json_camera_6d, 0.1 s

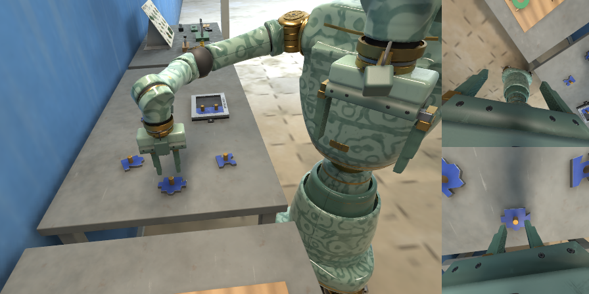R -138 56 694, 5 80 59, 99 -13 10, 38. L 204 -2 394, 4 80 59, -71 -40 59, 110. Base. Camera 516, -4 -80 -59
{"right": {"position": [-0.138, 0.056, 0.694], "rotation": [-0.163, -0.578, 0.799, 0.986, -0.133, 0.105], "gripper": 0.038}, "left": {"position": [0.204, -0.002, 0.394], "rotation": [-0.705, 0.444, -0.553, -0.708, -0.395, 0.585], "gripper": 0.110}, "base": [0.000, 0.000, 0.000]}

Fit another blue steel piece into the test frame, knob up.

{"right": {"position": [-0.138, 0.060, 0.697], "rotation": [-0.163, -0.578, 0.799, 0.986, -0.133, 0.105], "gripper": 0.038}, "left": {"position": [0.204, -0.002, 0.394], "rotation": [-0.705, 0.443, -0.554, -0.708, -0.395, 0.585], "gripper": 0.110}, "base": [0.000, 0.000, 0.000]}
